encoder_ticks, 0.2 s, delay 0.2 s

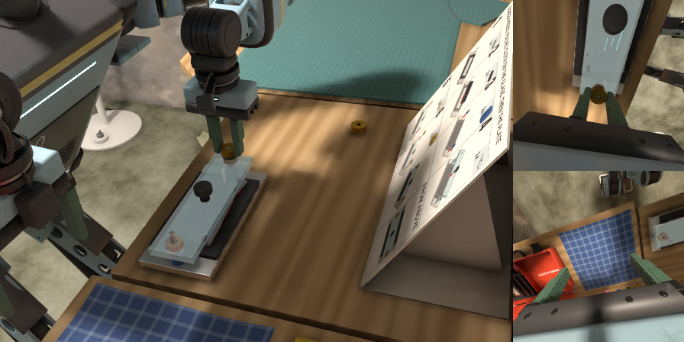R joints 136 63 -73 133 114 -106 74, 359 -261 192, 0 0 -100, 0 100 0, 110. L joints 125 44 -86 136 -86 92 5, 360 152 74, 0 0 -100, -100 -4 0, 27. Torso joints 305. Camera 799 -549 635, -39 70 -60, 90 42 -9
3593,2762,1216,3559,3341,843,2893,110,3469,2544,1066,3594,1068,3100,2103,27,305

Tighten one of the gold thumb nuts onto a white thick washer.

3594,2762,1217,3559,3342,842,2893,110,3467,2542,1070,3596,1068,3103,1594,22,304
